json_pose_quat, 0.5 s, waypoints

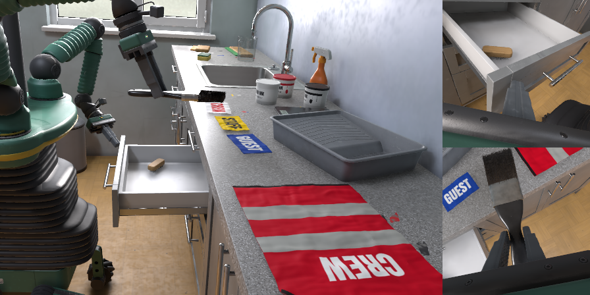R 521 -408 486, 41 -8 -91, -20 -98 0, 26. L 310 234 83, 62 -60 -50, -69 -72 1, 0. Base. Camera 578 -1413 752, 10 92 -38, 99 -8 7
{"right": {"position": [0.521, -0.408, 0.486], "rotation": [0.022, 0.971, -0.100, 0.215], "gripper": 0.026}, "left": {"position": [0.310, 0.234, 0.083], "rotation": [0.187, 0.806, -0.320, 0.461], "gripper": 0.000}, "base": [0.000, 0.000, 0.000]}

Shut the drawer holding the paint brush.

{"right": {"gripper": 0.000}, "left": {"position": [0.422, 0.245, 0.083], "rotation": [0.135, 0.833, -0.235, 0.482]}}
